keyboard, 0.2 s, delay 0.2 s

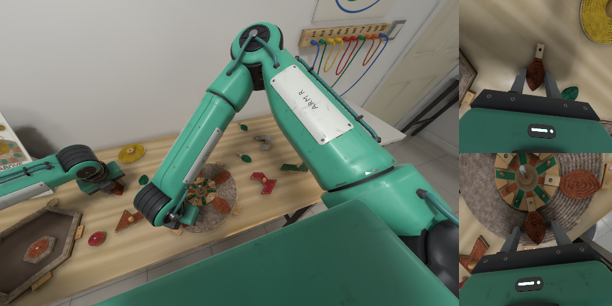R -134 514 179, 7 97 22, 96 0 -30, 66. L -432 525 287, -17 97 17, 71 0 70, 39. Base. Camera 1342, 0 75 66, 100 0 0

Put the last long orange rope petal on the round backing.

R> d2 r23 w12 q4 L> d6 r26 s1 q5 x2
